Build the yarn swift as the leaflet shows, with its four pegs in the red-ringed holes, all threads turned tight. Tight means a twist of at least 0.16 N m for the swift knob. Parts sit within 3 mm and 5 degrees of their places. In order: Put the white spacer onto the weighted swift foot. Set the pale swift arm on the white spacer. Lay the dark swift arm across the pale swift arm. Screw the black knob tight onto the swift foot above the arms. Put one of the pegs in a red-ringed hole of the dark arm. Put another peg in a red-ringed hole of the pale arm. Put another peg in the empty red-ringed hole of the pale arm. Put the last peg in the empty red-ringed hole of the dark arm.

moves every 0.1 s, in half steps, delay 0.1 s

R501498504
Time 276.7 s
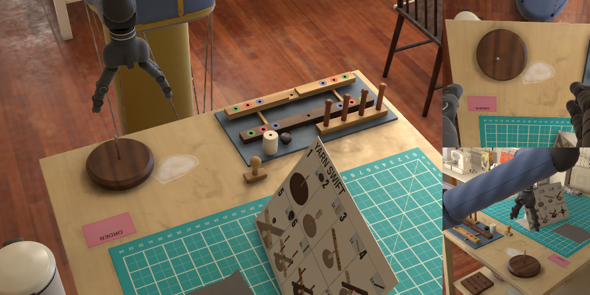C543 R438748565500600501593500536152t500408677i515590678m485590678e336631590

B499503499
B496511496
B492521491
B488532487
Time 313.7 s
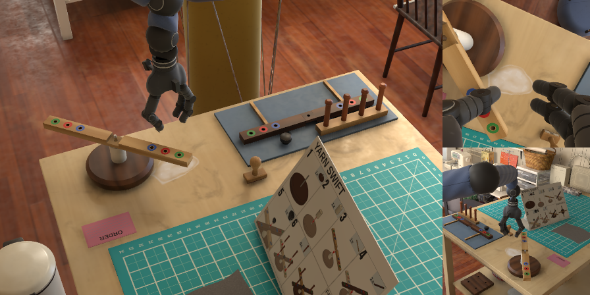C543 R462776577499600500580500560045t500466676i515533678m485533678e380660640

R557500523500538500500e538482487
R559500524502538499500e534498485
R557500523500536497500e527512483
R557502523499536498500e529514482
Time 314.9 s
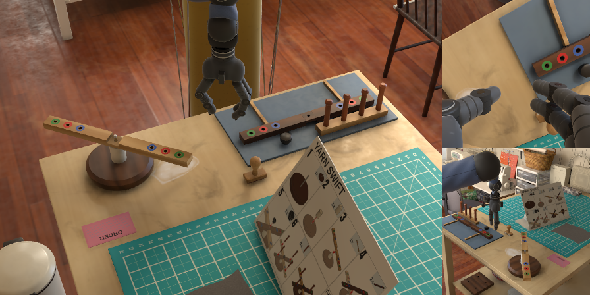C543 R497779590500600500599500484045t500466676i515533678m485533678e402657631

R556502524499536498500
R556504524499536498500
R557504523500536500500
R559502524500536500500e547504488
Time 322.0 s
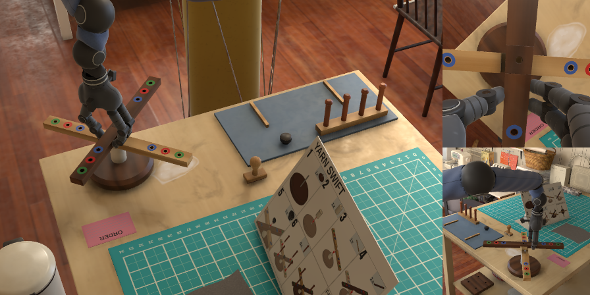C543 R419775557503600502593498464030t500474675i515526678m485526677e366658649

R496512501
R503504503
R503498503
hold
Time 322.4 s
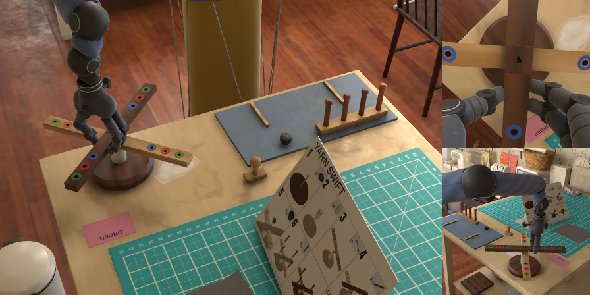C543 R418778557503600502593498464030t500474675i515526678m485526677e366660649

hold
R503498503
R503500503
R501502504
R501502504
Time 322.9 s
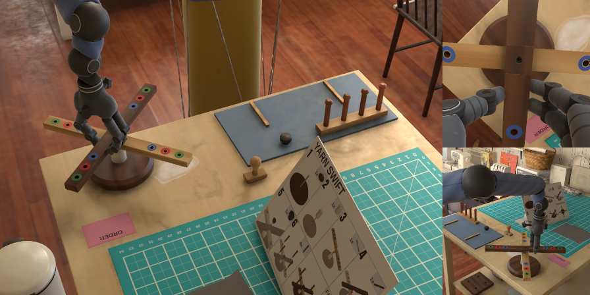C543 R418779557503600502593498464030t500474675i515526678m485526677e366660649

R503502503502500499500
R503502503
R501504502
R501504502
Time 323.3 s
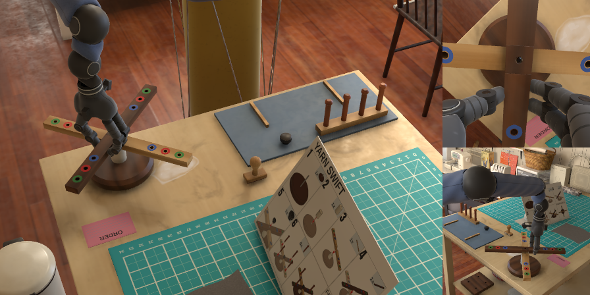C543 R418780557503600502593498464030t500474675i515526678m485526677e366661648

R501502502
R501502502
hold
R501498504
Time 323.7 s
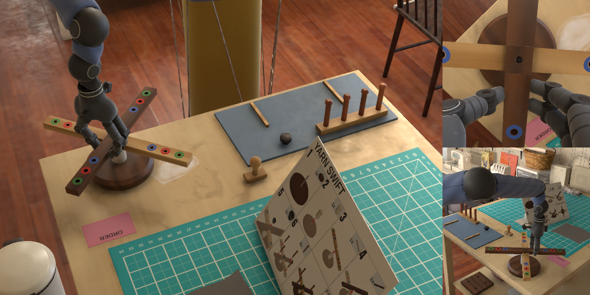C543 R417782557503600502593498464030t500474675i515526678m485526677e366662648

hold
R502498506
hold
hold
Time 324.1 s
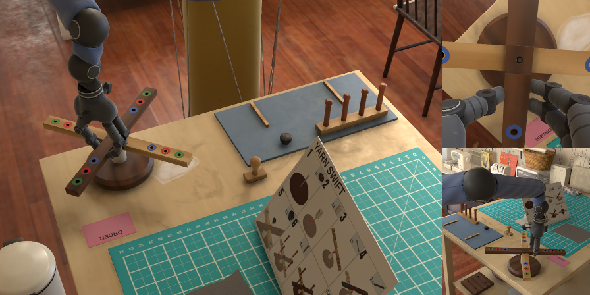C543 R417783557503600502593498464030t500474675i515526678m485526677e366662648

R504496502
hold
R503496500
R500496500
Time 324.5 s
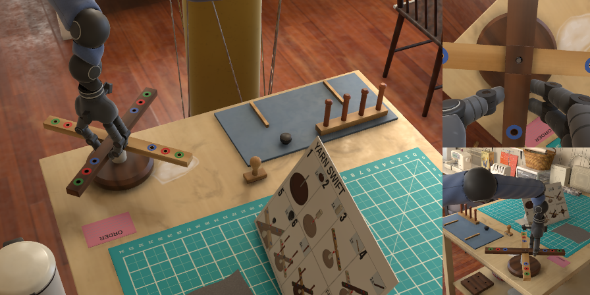C543 R418783557503600502593498464030t500474675i515526678m485526677e366662648

R500496503
R498498504
R499498506
R502496506
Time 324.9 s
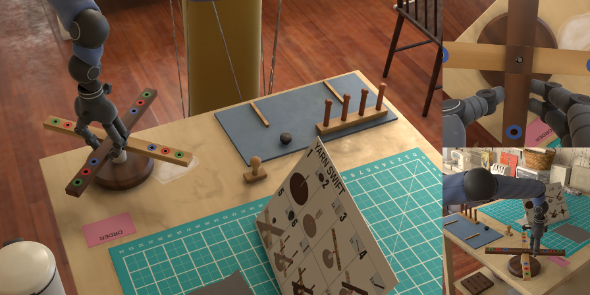C543 R417783557503600502593498464030t500474675i515527678m485526677e366662648

R504496505
hold
R504500502
R503502503
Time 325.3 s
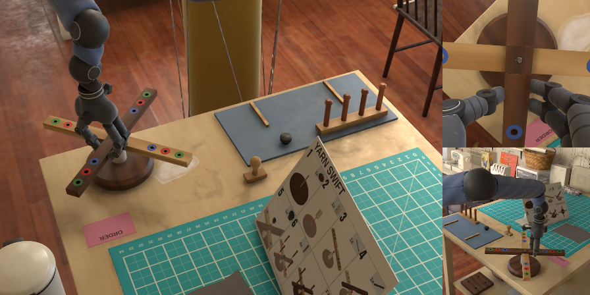C543 R417783557503600502593498464030t500474675i515526678m485526677e366662648

R501506502
R501506502
R503504503
hold
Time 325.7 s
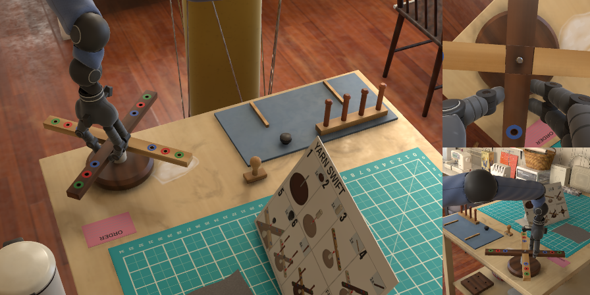C543 R417785557503600502593498464030t500474675i515526678m485526677e366664647

hold
Rt500513496i500488496m500489497
R501498502500502500500t500504499i500496499m500496499
Rt500499500i500501500m500501500
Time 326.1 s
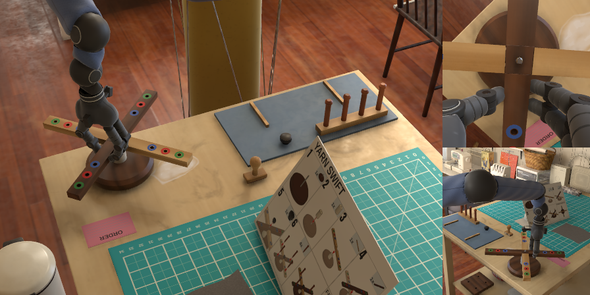C543 R418785557503600502593498463031t500473676i515527678m485526677e366664647

Rt500498500i500502500m500502500
Rt500497500i500504500m500503500
Rt500496500i500504500m500504500
hold
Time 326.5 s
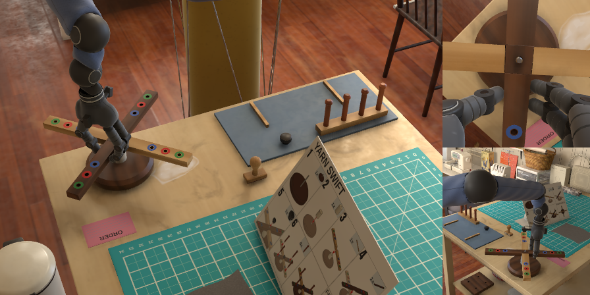C543 R417786557503600503593498463038t500470676i515530678m485530678e366664647

Rt500497500i500503500m500503500
Rt500498500
Rt500498500m500502500
R503494503
R503484503e507496496
R503474503e509488498
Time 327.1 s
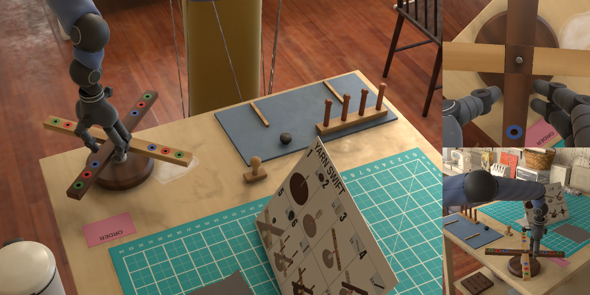C543 R418785557503600503593498463045t500466676i515533678m485533678e366664647

R505464503t500502500i500498500m500498500
R511458507t500499500i500501500m500501500
R530462512498496501500t500503500i500498500m500498500
R552470517498492501500t500500501i500500501m500500501
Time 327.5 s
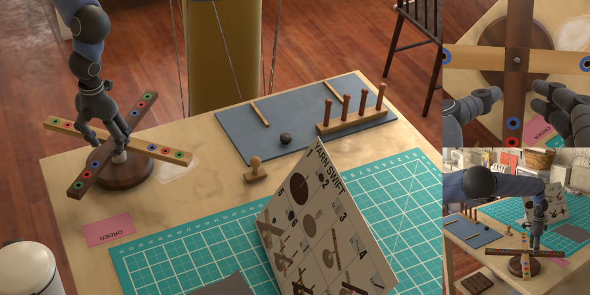C543 R419778557503600502593498463044t500466676i515533678m485533678e366659649

R569480521501480502500
R575488522501470502500i500501500e540484480
R573494523500466500500t500499500e539484481
R566494521500464500500
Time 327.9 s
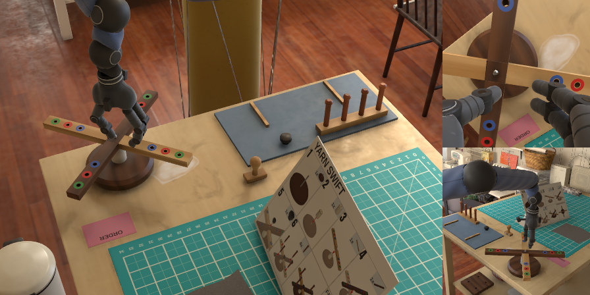C543 R431775561502600502597499476044t500466677i515532679m485533678e371656646

R561496520500462500500
R562498519500462500500
R563500520500464500500
R565500519500462500500e539492484
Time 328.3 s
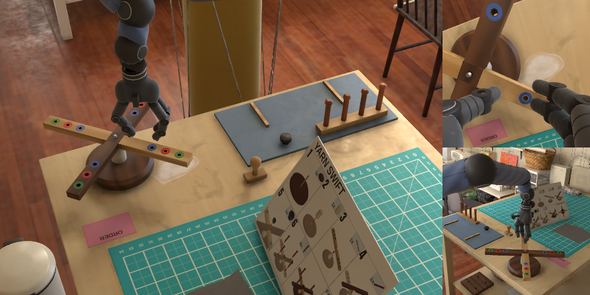C543 R446775565501600503600499507045t500466677i515533678m485533679e380653643

R565500519500462500500e540488485
R563500520500462500500e536496484
R562500522500464500500e525518480
R562502522500464500500e522524479
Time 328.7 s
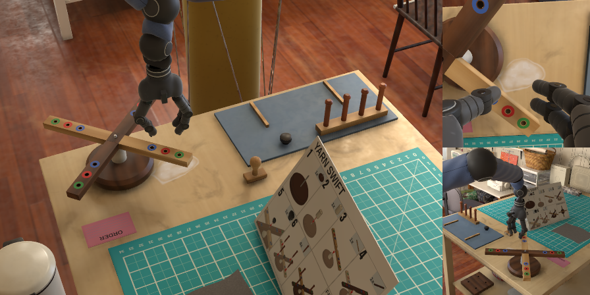C543 R458776568500600503595499532045t500466677i515533678m485533679e387650640

R562502519499462498500
R563502520499462498500
R563502520500464500500
R563502520500464500500
